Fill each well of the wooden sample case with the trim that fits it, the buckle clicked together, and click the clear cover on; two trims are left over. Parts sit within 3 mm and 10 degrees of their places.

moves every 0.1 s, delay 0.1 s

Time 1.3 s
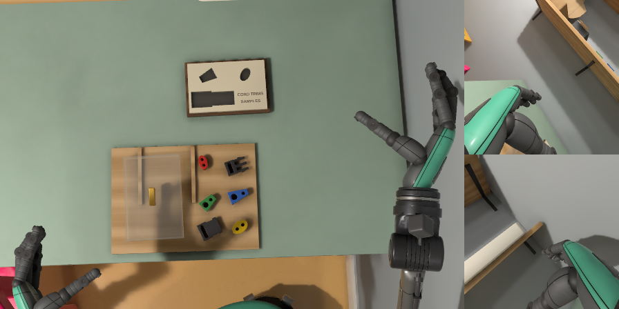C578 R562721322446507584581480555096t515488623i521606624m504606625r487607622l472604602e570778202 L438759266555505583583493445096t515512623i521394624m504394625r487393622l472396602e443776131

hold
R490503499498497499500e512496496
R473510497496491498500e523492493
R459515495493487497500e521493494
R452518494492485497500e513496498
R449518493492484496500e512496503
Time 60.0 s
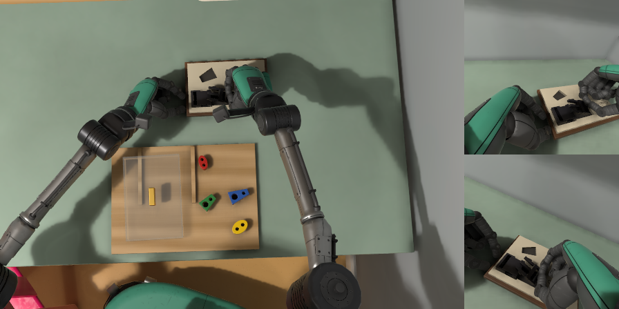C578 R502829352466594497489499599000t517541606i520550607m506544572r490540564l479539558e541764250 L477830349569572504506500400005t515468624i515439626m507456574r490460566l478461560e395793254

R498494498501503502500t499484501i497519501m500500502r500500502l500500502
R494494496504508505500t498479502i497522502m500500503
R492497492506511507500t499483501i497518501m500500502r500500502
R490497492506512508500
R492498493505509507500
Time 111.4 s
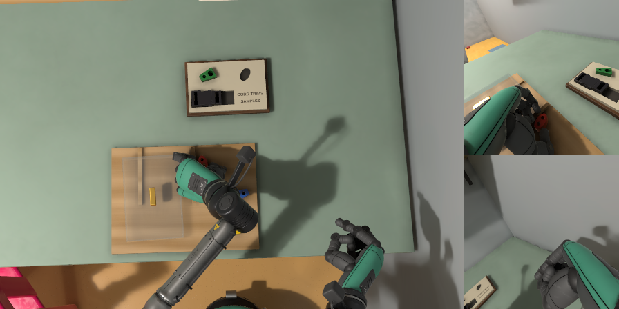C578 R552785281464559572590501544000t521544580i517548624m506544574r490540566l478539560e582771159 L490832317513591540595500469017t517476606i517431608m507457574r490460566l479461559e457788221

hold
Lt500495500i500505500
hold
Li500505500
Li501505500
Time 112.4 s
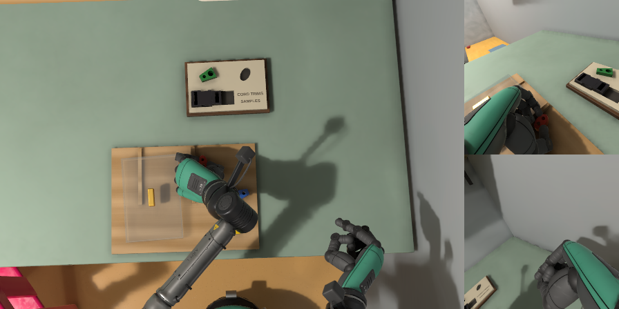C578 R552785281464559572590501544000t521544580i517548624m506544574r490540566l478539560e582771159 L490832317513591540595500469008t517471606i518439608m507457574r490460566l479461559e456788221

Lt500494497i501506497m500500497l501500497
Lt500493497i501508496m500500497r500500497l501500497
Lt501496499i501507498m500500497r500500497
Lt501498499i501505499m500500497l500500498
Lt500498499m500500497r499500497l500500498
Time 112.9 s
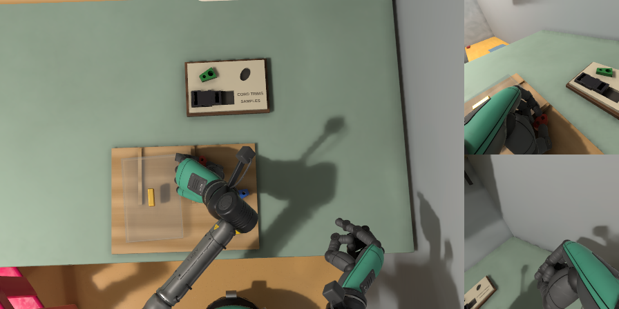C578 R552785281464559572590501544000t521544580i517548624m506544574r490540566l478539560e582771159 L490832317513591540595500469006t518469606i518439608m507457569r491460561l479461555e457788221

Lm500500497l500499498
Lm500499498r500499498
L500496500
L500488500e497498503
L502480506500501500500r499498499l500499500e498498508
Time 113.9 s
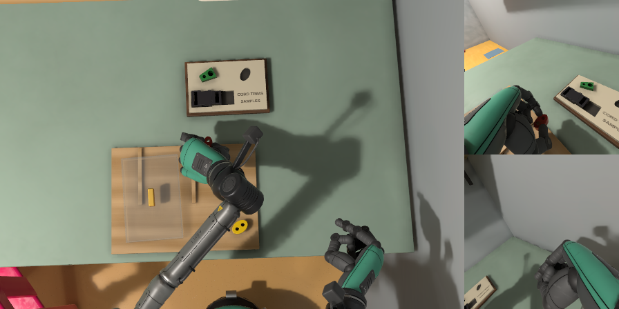C578 R552785281464559572590501544000t521544580i517548624m506544574r490540566l478539560e582771159 L495822330515591539593500464006t517469607i518439609m507456565r490458558l478459553e461787236

L521500553500505500500t500497498i501506497m500500499l500500499e525491542
L521501553500505500500t500496498m500500498r500499499e526488541
L519504548500505499500t500495497i501507496r500499498
L515509541501504499500t500494497i501508496l500500499
L510510528501503500500i502509495m500499499
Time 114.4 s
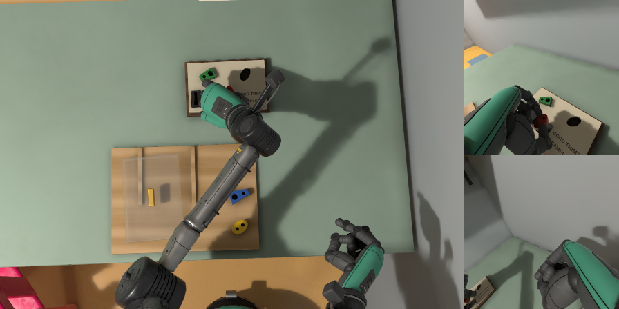C578 R552785281464559572590501544000t521544580i517548624m506544574r490540566l478539560e582771159 L505823356519591537590500456006t517469607i518439608m507456564r490457557l478459552e474781255

L505505513
hold
L500500499t501495497i501508496
Lt501497498i501505497
Lt501498499m500501501
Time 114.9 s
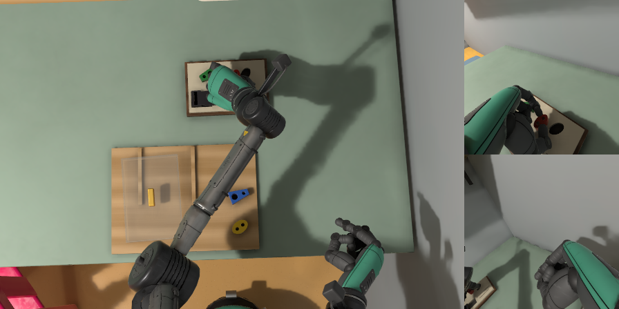C578 R552785281464559572590501544000t521544580i517548624m506544574r490540566l478539560e582771159 L507825362519591538589500454007t517469607i518439608m507455563r490457556l478459551e476780258

Lr500500501l501500501
Li500505498m500501502
Lr500501501
L501499499
hold
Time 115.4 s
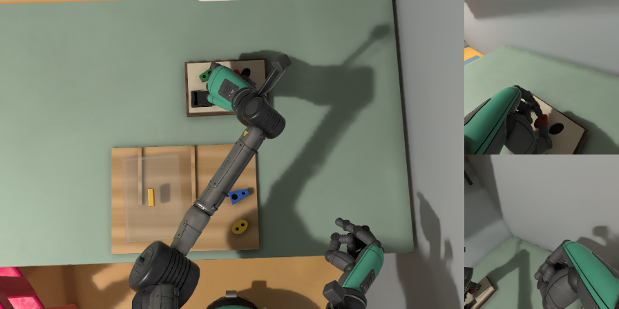C578 R552785281464559572590501544000t521544580i517548624m506544574r490540566l478539560e582771159 L507825362519591538589500454006t518469607i518439608m507456565r490458557l478459552e476780258

hold
L500500500
hold
L500500500500501500500
L503500503500508500500
L507501505500515500500
L509502507500519500500
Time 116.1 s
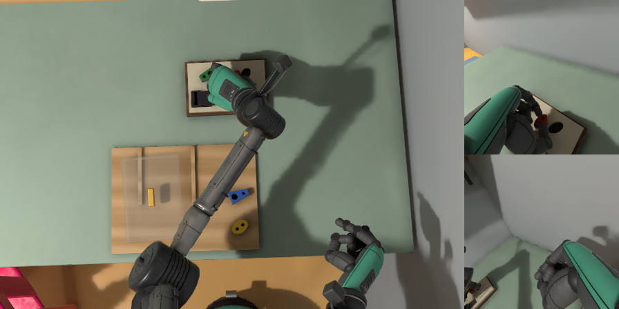C578 R552785281464559572590501544000t521544580i517548624m506544574r490540566l478539560e582771159 L508825362521591536586500449006t518469607i518439608m507456565r490458557l478459552e475780258

L509503507500519500500t499497498i501506497
L508505506500519499500m500499499r500499499
L506506505500518499500t500496497i502507496l500500499
L503506503500512500500t501495497i502508496m500499498
L501504502t501494497i502509495m500500499r500500499
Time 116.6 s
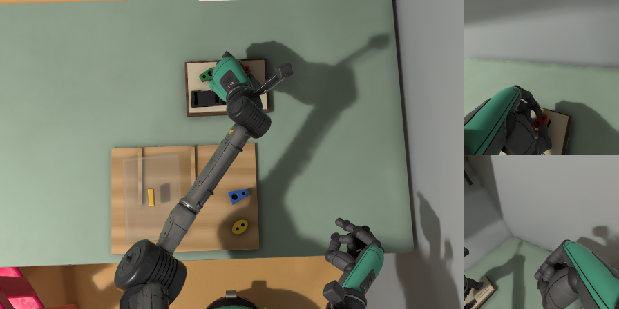C578 R552785281464559572590501544000t521544580i517548624m506544574r490540566l478539560e582771159 L512827365531591528567500426006t517469607i518439608m507455564r490457557l478459552e470778258

L500504501t500495498i501508496
L499504501t500498498i500506497
L499504500t500498499i500505498
L499504500m500500501r500500501l501500501
hold
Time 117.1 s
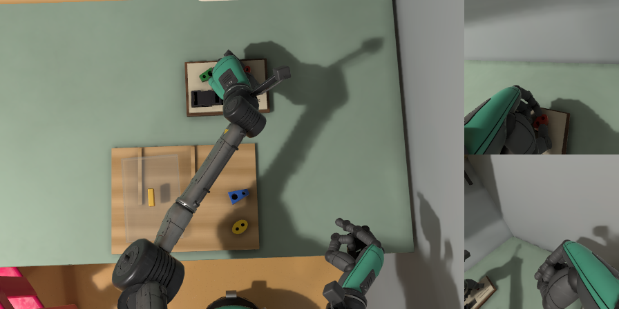C578 R552785281464559572590501544000t521544580i517548624m506544574r490540566l478539560e582771159 L512830365532591527564500423007t517469607i518439608m507455563r490457556l478459551e470778259

L501502500i501505497m500501502
hold
hold
hold
Lt500499499i501504498
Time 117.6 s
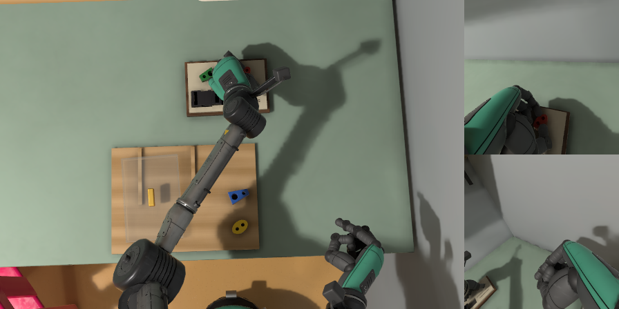C578 R552785281464559572590501544000t521544580i517548624m506544574r490540566l478539560e582771159 L512831366532591527564500423006t517469607i518439608m507456565r490457557l479459552e470778259

Li500501500
Lt500501500i500499500
Lt500502500i500499500
Lt500503500i500498499
Lt500503501i500498500
Lt499506502i499494500m500500501r500501501l500501501
Lt499506501i499495500m500501505r500502504
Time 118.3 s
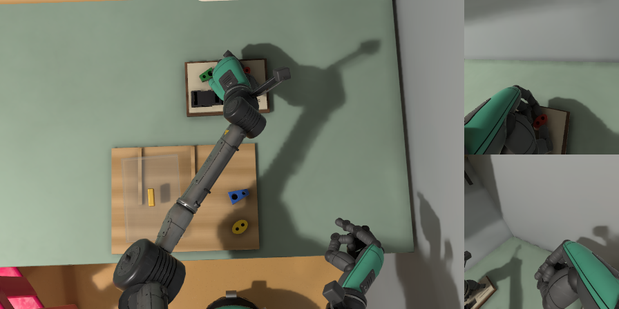C578 R552785281464559572590501544000t521544580i517548624m506544574r490540566l478539560e582771159 L512831366532591527564500423010t518472607i518436608m507456565r490457557l479459552e470778259

Lt499505500m500500506r500501504l500502505
Lt499503499m500500506r500501503
Lm500500504r500500502
Lr500500502l500500502
L500498500t499500500r500500502
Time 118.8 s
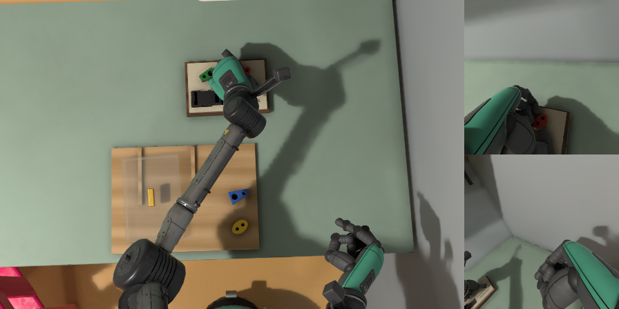C578 R552785281464559572590501544000t521544580i517548624m506544574r490540566l478539560e582771159 L512831366532591527564500423018t517477606i517432608m507457573r490459562l478461557e470778259

L500490500r500500502l501500502
L500479500t500498500m500500501r500500502e492496503
L500468501t501498500r500500502
L500464500t501498500
L500474500r500501501
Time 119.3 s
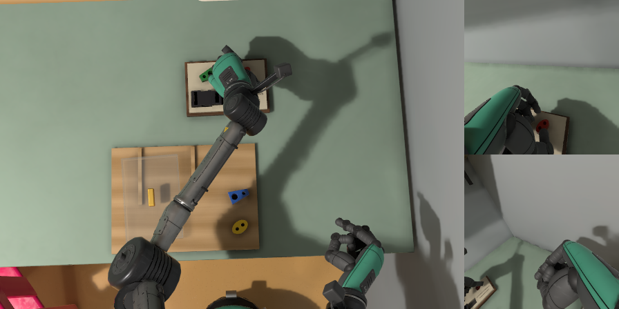C578 R552785281464559572590501544000t521544580i517548624m506544574r490540566l478539560e582771159 L512822366532591527564501423016t517475606i517432608m507457574r490459565l479461559e467777260

hold
L500499500
hold
L500499500
Lt500500501i500499502
Lt501506509i500492511m499499511
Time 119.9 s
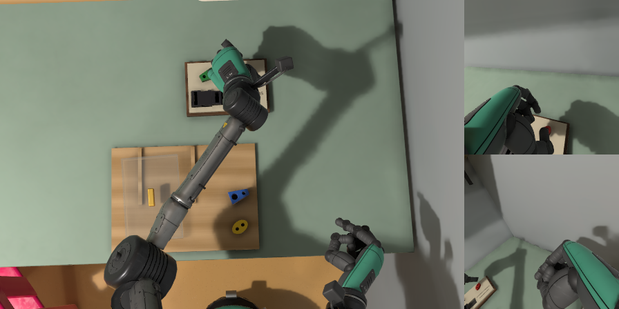C578 R552785281464559572590501544000t521544580i517548624m506544574r490540566l478539560e582771159 L512817366532591527564500423015t517474606i517431608m507457574r490460566l479461559e467776260

Lt502519517i501478517m498485535
L500500500t501530515i504469513m499463546
Lt499529507i506477505m501443536
Lt497519500i505490500m502454515
Lt497508499i503495499m501473502
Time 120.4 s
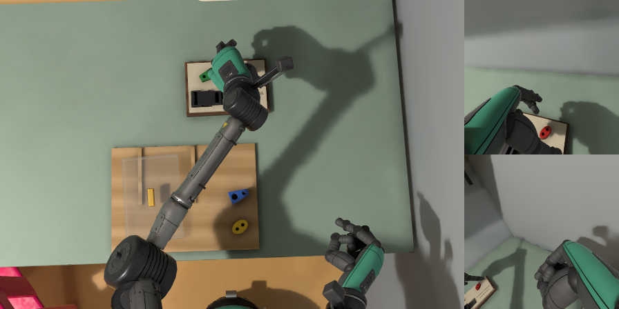C578 R552785281464559572590501544000t521544580i517548624m506544574r490540566l478539560e582771159 L512817366532591527564500423093t517509624i522397625m506404626r490460566l479461559e467776260

Lt498503499
hold
hold
hold
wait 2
L494499491499508501500t500491502i500503501m500503500
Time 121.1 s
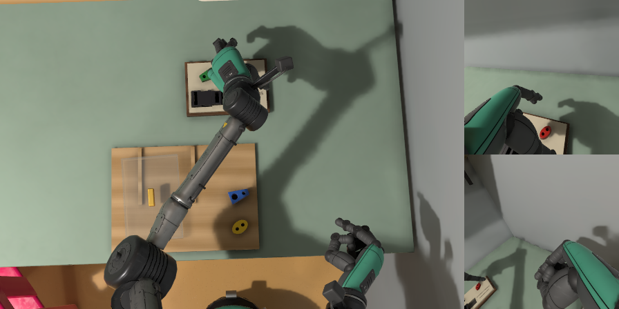C578 R552785281464559572590501544000t521544580i517548624m506544574r490540566l478539560e582771159 L512817366532591527564500423096t515512623i523396625m506394626r490460566l479461559e467776260

L487499483499516502500t500485502i500509501m500508500
L482499478499520503500t500484501i500511500m500511500
L482498477499520503500t500488500m500511500
L483498477498521503500t500490500i501503498m500511500
L484499478498521503500t500488500i501506499m500512500
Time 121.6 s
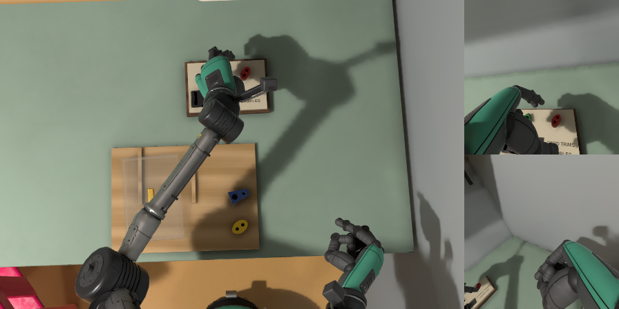C578 R552785281464559572590501544000t521544580i517548624m506544574r490540566l478539560e582771159 L505817356534592517540502409070t515493625i523409626m506407626r490460566l479461559e450774253

L484499478499521503500t500486500i500511500m500512500e466484488
L484499478500520504500t500489500i500512500m500512500e467481488
L484498478500520504500t500491500i500512500m500512500e469480489
L484499477499520503500t500492500i500512500m500513500
L484499477499521503500t500498500i500512500m500506500
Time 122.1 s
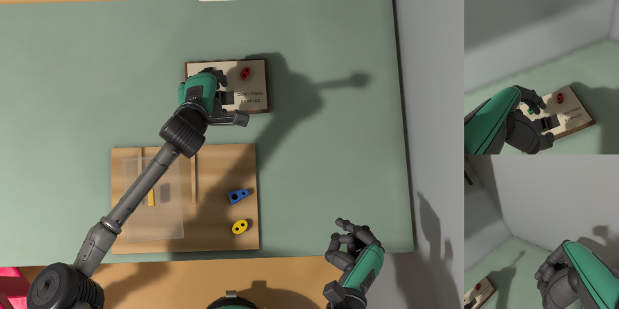C578 R552785281464559572590501544000t521544580i517548624m506544574r490540566l478539560e582771159 L497816344531595504506503400036t515477625i524424626m506427626r490460566l479461559e434765246

L484499478500520503500t500497500i500506500m500506500
L484499478500520503500t500500499i500501500m500501500
L483499477500520503500t500494499i500501500m500504499r500500499
L484498477501521503500t500498500i500503500m500501500r500499500e487490486
L484499477501521503500t500497499i500503499m500503499e492498483
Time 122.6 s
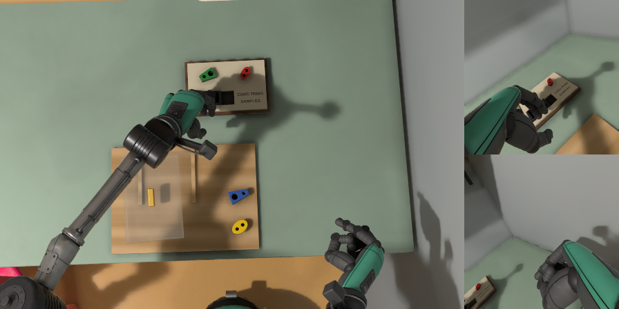C578 R552785281464559572590501544000t521544580i517548624m506544574r490540566l478539560e582771159 L489816333526597495470502405023t515471624i524433626m506434625r490460566l479461559e424756240

L484499477501520503500t500501500i500501500m501500500e497505481
L484499477501520503500m500499500e498505482
L484500477501521503500m500499500e501509482
L484500477501521503500r500501500e500507484
L485499477502521503500e500506485
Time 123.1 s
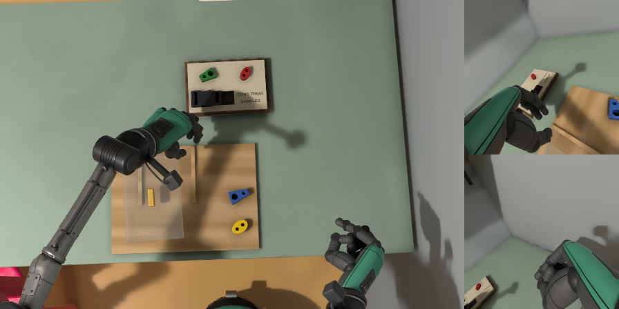C578 R552785281464559572590501544000t521544580i517548624m506544574r490540566l478539560e582771159 L481816321517598490439502421022t515471624i524434626m506434625r490459566l479461559e423759231

L485499477502521503500e501507485
L484499477502520503500e500504487
L484499477502520502500e498500489
L484499476502521502500e501503488
L484499476502521502500e502504489
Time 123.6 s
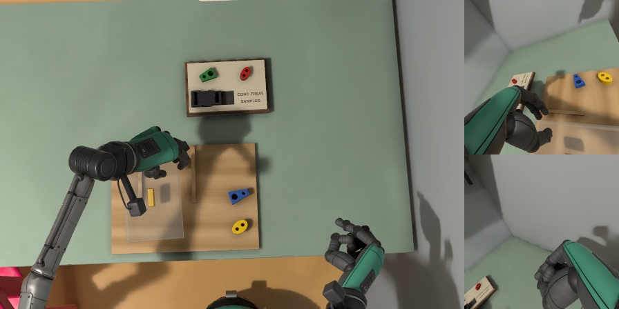C578 R552785281464559572590501544000t521544580i517548624m506544574r490540566l478539560e582771159 L473815309509599490415502447022t515471624i524434626m506435625r490460566l479461559e423761223

L484499476502520502500e500500490
L484499476502520502500e500501490
L484499477502520502500e502504490
L485500478502519502500e501502491
L490499486501513501500
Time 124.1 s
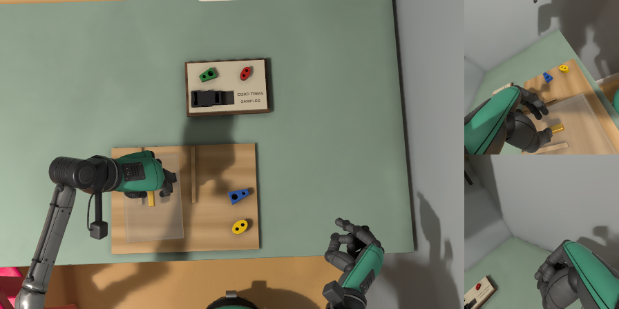C578 R552785281464559572590501544000t521544580i517548624m506544574r490540566l478539560e582771159 L465815297502600493402501480022t515471624i524434626m506435625r490460566l479461559e424762217

L496499494
hold
hold
hold
L503507505500503500500
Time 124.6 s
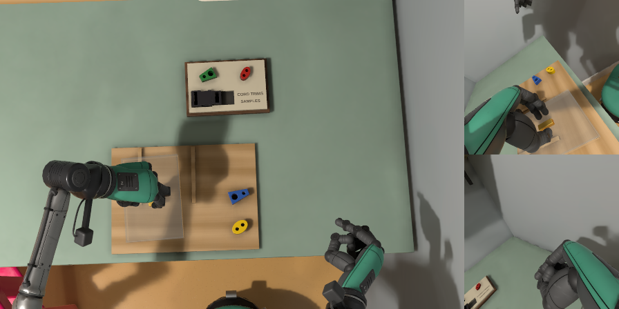C578 R552785281464559572590501544000t521544580i517548624m506544574r490540566l478539560e582771159 L463815294501600493401500488022t515471624i524434626m506435625r490460566l479461559e423762217

L505514510500505500500
L504518509500504500500
L502516505
L500510501
hold
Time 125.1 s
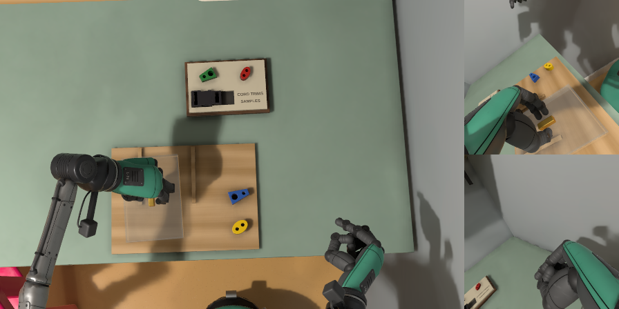C578 R552785281464559572590501544000t521544580i517548624m506544574r490540566l478539560e582771159 L464821297501600493400500493022t515471624i524434626m506435625r490460566l479461559e425763222

hold
hold
hold
Lt500496501i500506500m500504501
hold
Lt500496500i500506500m500505500
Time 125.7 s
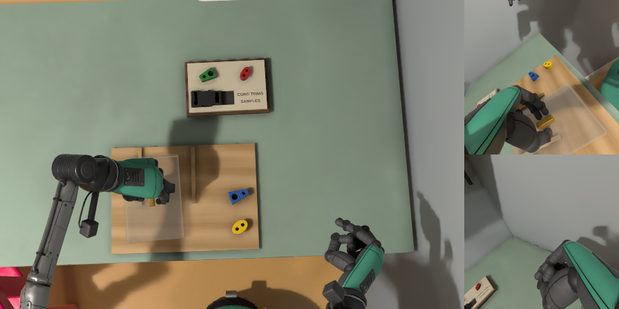C578 R552785281464559572590501544000t521544580i517548624m506544574r490540566l478539560e582771159 L464822297501600493400500493018t515470625i524437626m506436626r490460566l479461559e425764222

Lt500494499i500501499m500506499
Lt500494499m500506499
Lm500505500
Lt500497499i499503500m500502499
Lt501489496i499507498m499506496r500500498l500499498
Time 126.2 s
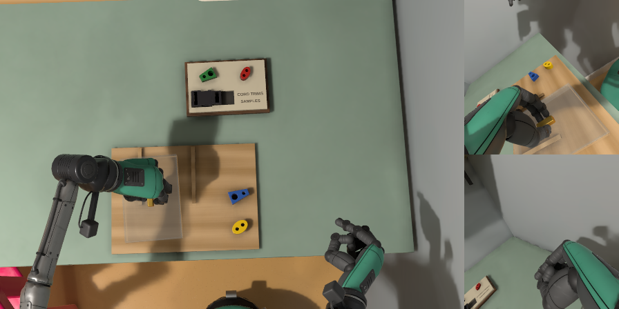C578 R552785281464559572590501544000t521544580i517548624m506544574r490540566l478539560e582771159 L464822297501600493400500493009t515465625i524440625m507441626r490460566l479461559e425764222

Lt502482493i498510497m499509495r500500497l500500497
Lt502482493r500500497
Lt501482493m500509495r500500497l501500498
Li499509497r500500497l501499498
Lr500500497l501499498
Lm499509496r500500497l500500498
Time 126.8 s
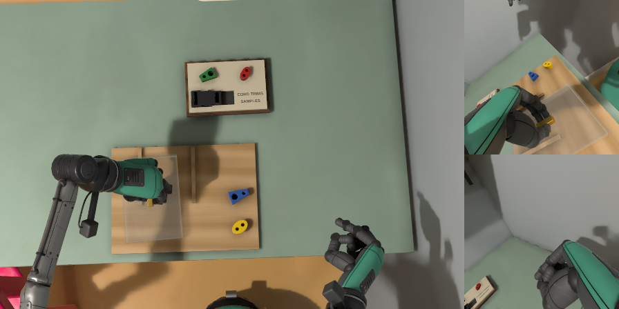C578 R552785281464559572590501544000t521544580i517548624m506544574r490540566l478539560e582771159 L464822297501600493400500493007t515464624i524442625m507442625r491460561l479460555e425764222

hold
Lr500499497l500500498
L500495500
L500488500
L502480502500498500500r499499499l500499499
L504476507500494500500
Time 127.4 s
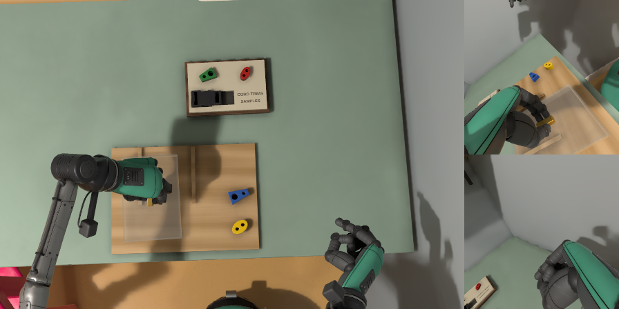C578 R552785281464559572590501544000t521544580i517548624m506544574r490540566l478539560e582771159 L464819298501600493400500493007t515464624i524442625m507442625r491459557l479460552e425763222

L508478515500489500500
L511486522500484500500r500498499l500499499
L513493526500481500500
L514497527500480500500
L513499527501480500500
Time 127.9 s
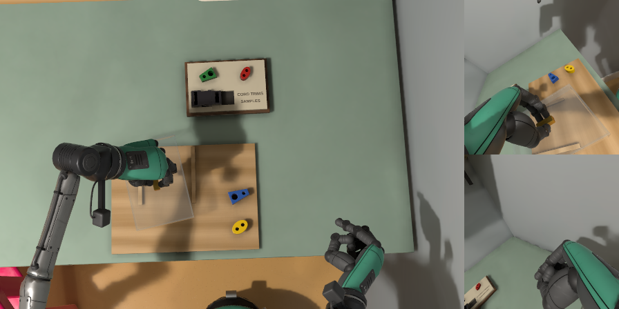C578 R552785281464559572590501544000t521544580i517548624m506544574r490540566l478539560e582771159 L469812307503600493405500469007t515464624i524442625m507442625r490457556l478458551e426764226

L514499527501480500500
L514500527501480500500
L514499527501480501500
L513499527501480501500
L513499527501480500500
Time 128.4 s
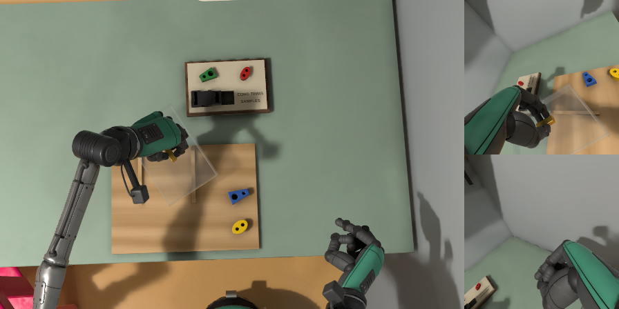C578 R552785281464559572590501544000t521544580i517548624m506544574r490540566l478539560e582771159 L476812321504600494421500438007t515464624i524442625m507442625r490457556l478458551e430767232

L514500527501480500500
L514500527500480500500e508503517
L514500526500481501500
L514499527501481501500
L514498527501480500500
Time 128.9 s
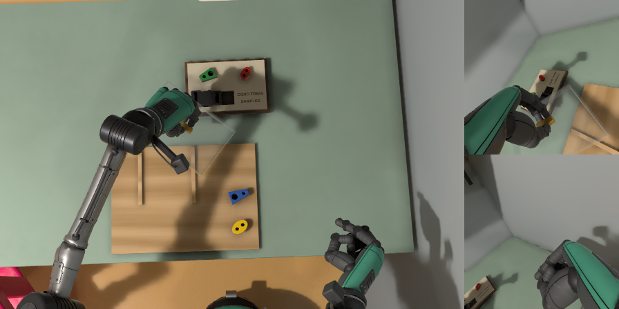C578 R552785281464559572590501544000t521544580i517548624m506544574r490540566l478539560e582771159 L482812335506600495446499416007t515464624i524442625m507442625r490457556l478458551e434769241

L513499527501480500500
L513499527501480500500
L514500527501480501500
L514500527501480501500
L514501526500480501500
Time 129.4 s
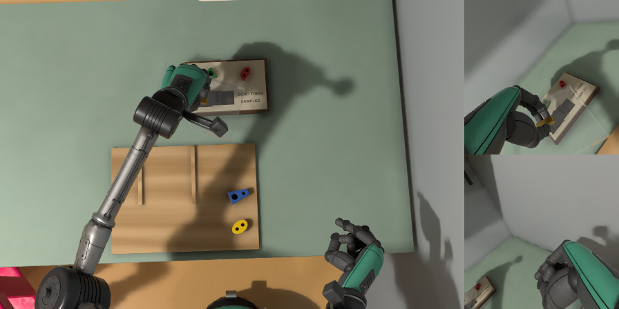C578 R552785281464559572590501544000t521544580i517548624m506544574r490540566l478539560e582771159 L489812349507600498479500402007t515464624i524442625m507442625r490457556l478458551e444771251

L513502526501482500500
L513505526501484500500
L510506520501489500500
L506503510
hold
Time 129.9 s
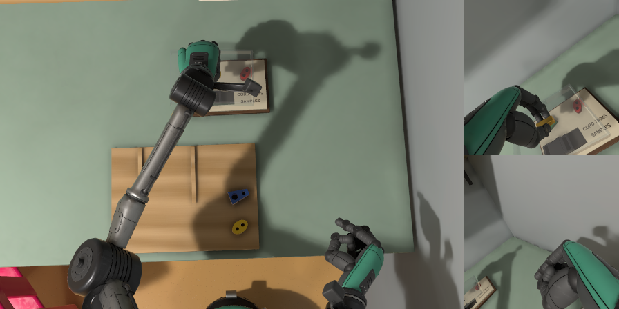C578 R552785281464559572590501544000t521544580i517548624m506544574r490540566l478539560e582771159 L495814361507600500505500400007t515464624i524442625m507442625r490457556l478458551e454771260

hold
L499499499t502483494
hold
hold
L511501493503499501500
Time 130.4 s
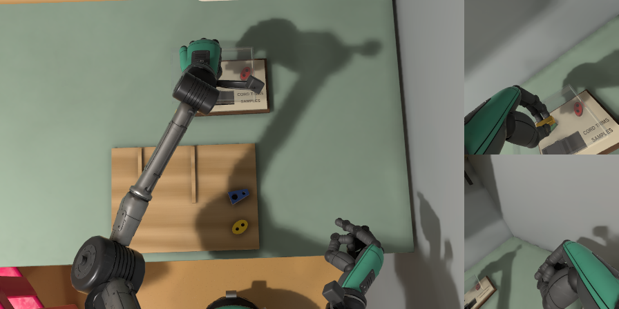C578 R552785281464559572590501544000t521544580i517548624m506544574r490540566l478539560e582771159 L495814361507600501505500400007t515464624i524442625m507442625r490457556l478458551e454771260

L521503488505499502500
L523508486505500502500
L516511491503500501500
L508512495
L503508499
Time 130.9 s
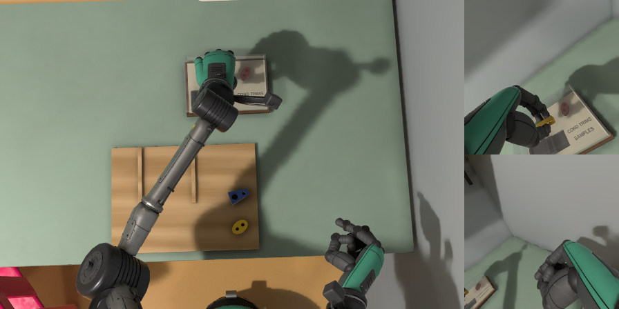C578 R552785281464559572590501544000t521544580i517548624m506544574r490540566l478539560e582771159 L503818357505600506506506400007t515464624i524442625m507442625r490457556l478458551e457775256

L500505500
L499504500
L497503502
L495502504
L494501505499500499500
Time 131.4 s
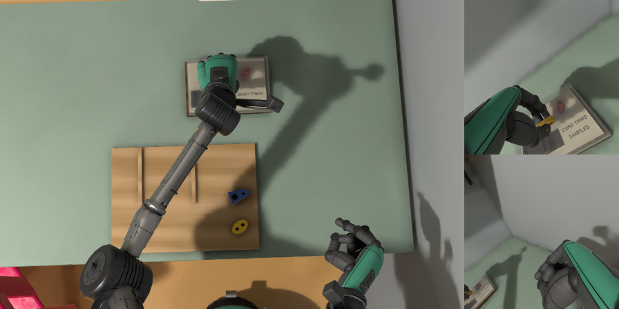C578 R552785281464559572590501544000t521544580i517548624m506544574r490540566l478539560e582771159 L503820357505600507506506400007t515464624i524442625m507442625r490457556l478458551e457776256

L494501505498500498500
L495501504498500498500
L497501502498500498500
L499503500498500498500
L500503500
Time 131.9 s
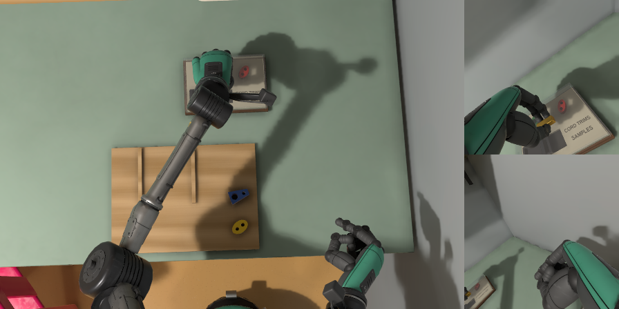C578 R552785281464559572590501544000t521544580i517548624m506544574r490540566l478539560e582771159 L501821359508600504506503400007t516464624i524442625m507442625r490457556l478458551e457775257

L500503500499500500500
L500503500499500500500
hold
hold
L500507499
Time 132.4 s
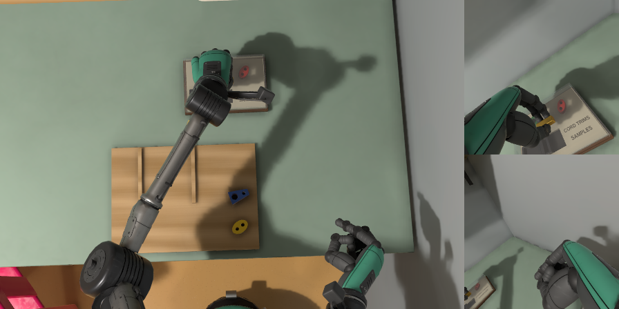C578 R552785281464559572590501544000t521544580i517548624m506544574r490540566l478539560e582771159 L501821359510600502506502400007t516464624i524442625m507442625r490457556l478458551e457775258

L500510499
L500513499
L500516499
L500516499
L499515499
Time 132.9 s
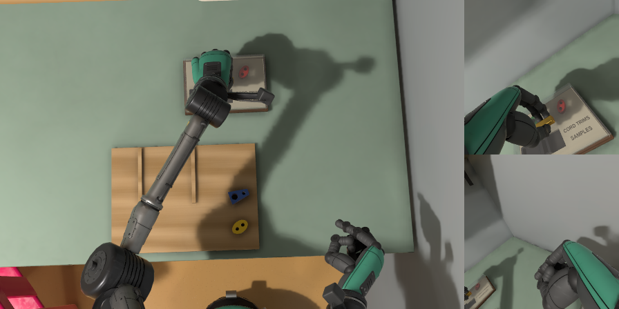C578 R552785280464559572590501544000t521544580i517548624m506544574r490540566l478539560e582771159 L501822359510599504506503400006t515464624i524443625m507443624r490457556l478458551e458775258

L499509500
L499503499
L500498499
L500493500
L500493499
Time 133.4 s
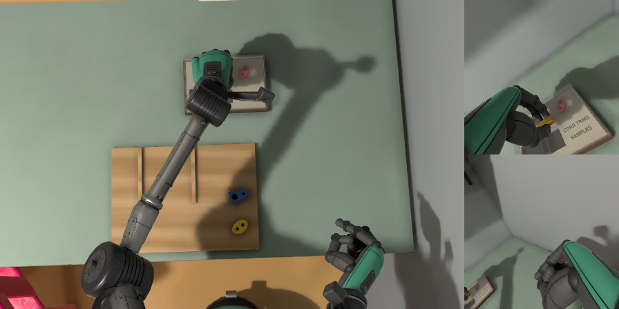C578 R552785281464559572590501544000t521544580i517548624m506544574r490540566l478539560e582772159 L501822359509600502506502400007t516464624i524442625m507442625r490457556l478458551e457775258

hold
hold
L500497500
hold
hold
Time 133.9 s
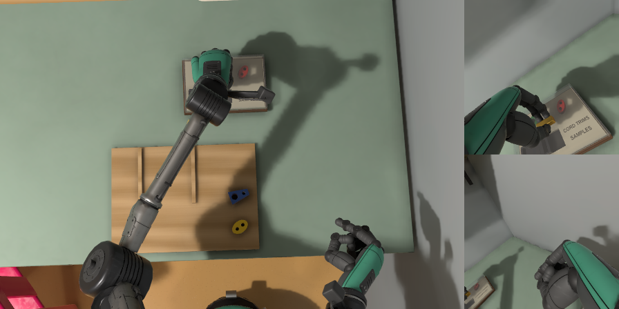C578 R552785281464559572590501544000t521544580i517548624m506544574r490540566l478539560e582771159 L501820359509600502506501400007t516464624i524442625m507442625r490457556l478458551e457774258

hold
hold
hold
hold
hold
